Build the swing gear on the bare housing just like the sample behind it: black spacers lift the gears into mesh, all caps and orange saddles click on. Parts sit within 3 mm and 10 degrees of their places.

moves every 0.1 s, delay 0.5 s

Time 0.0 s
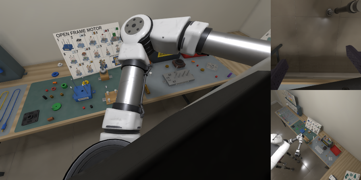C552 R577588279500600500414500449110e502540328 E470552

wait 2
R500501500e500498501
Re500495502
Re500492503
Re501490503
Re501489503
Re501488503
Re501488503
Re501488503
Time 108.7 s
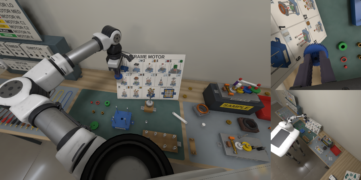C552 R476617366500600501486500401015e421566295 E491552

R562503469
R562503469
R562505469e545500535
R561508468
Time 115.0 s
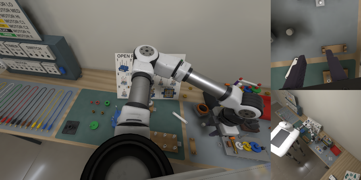C552 R584636296500600501496501400043e508567337 E491552

R436493523500496501503e422499466
R436494523500496500500e424498456
R436494522500496500500e428497449
R435494520500496501500e436498444
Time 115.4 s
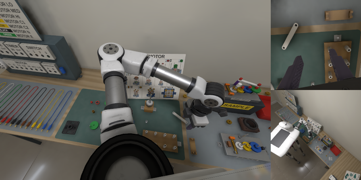C552 R558633304500600500502500400055e477564335 E491552

R435492518500497501503
R434493514500497501500
R433494510500497501500
R433495506500497501500
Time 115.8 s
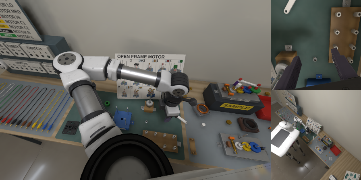C552 R532631313501600500508500400058e446563321 E491552

R433497501500497500500
R433498495500497500500
R434502491500496501500
R435506489500496501500
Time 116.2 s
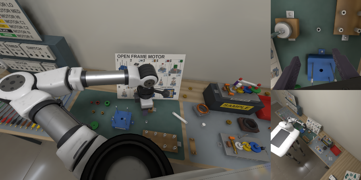C552 R506628320500600500513500401061e422563296 E491552

R438517489500497501500
R444531490500498500500
R450541493500498500500
R454543494500498501500
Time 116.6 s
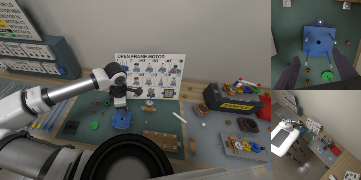C552 R479627319501600500517500401061e409564266 E491552

R461538495500498501500
R470530496
R480520498
R489511500
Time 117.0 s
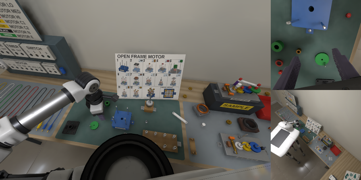C552 R455636315501600500521500402061e407569240 E491552

R495505500
R498501500
R499500500500499500500
Re500504498
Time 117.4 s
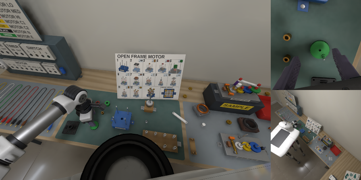C552 R440650312500600500523500403061e408576230 E491552

hold
hold
R501509495
R500519491
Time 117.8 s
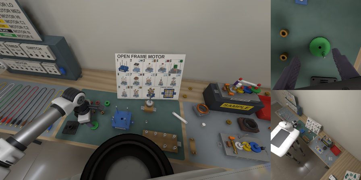C552 R438652312500600500523500403061e409577228 E491552

R500526492
R500526497
R500523500
R500517500
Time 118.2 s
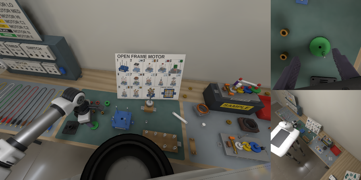C552 R438652312500600500523500403061e409578228 E491552

hold
R500503500
hold
R500500500500500500460
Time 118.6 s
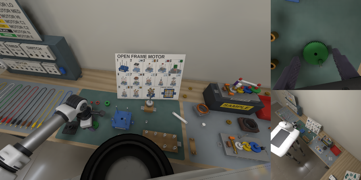C552 R438662310500600500523500403061e409582226 E491552

R500499500500500500460
R500500500500500500460
R500500500
R500500500500500500460
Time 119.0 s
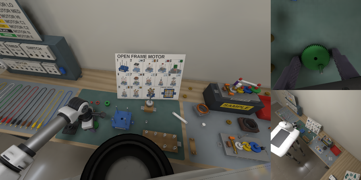C552 R438665310500600500523500403061e409584227 E491552

R500500500500500500490
R500500500500500500490
R500500500500500500490
hold
hold
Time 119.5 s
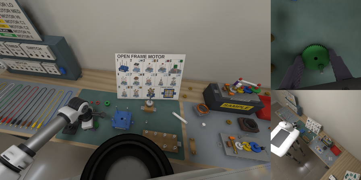C552 R438665310500600500523500403047e409584227 E491552

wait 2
R500487500
R502472500500501500500e500489497
R511458501500503500500
R523451503500506500500
R533448506500510500500
R540448507500513500500
R545450508500514500500
R549455509499516500500
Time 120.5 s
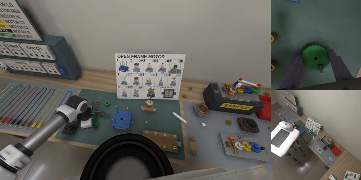C552 R438660310500600500523500403047e409582226 E491552

R557471512499519500500
R563488514500521500500e502494569
R568498514500522499500e508499577
R568500512500522499500e516500580
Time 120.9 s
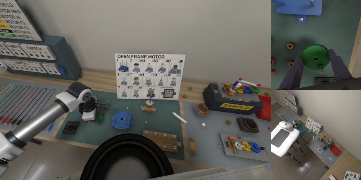C552 R450640312500600501511501401047e408572232 E491552

R569501508500522499500e522499579
R569502503500522499500e531500578
R568504496500522500500e538501575
R567505490500522500500
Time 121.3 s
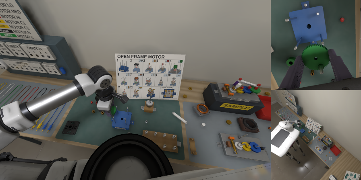C552 R472627317499600500486500401047e407564254 E491552

R566507485500523499500
R566506482500523499500
R565506479500525499500
R565506478500526500500
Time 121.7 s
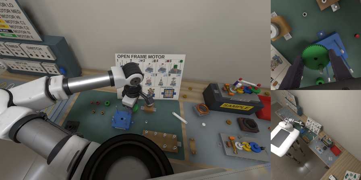C552 R499628320499600500457500410047e416564286 E491552

R565506477499527500500
R565506477499528499500
R564506476500530499500
R564506477500531499500e577511519
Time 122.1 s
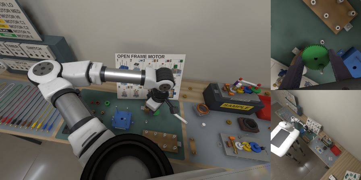C552 R526630315499600500431500428047e436564314 E491552

R565505478500532499500
R565506479500532499500
R565506479500533499500
R566506480500533500500
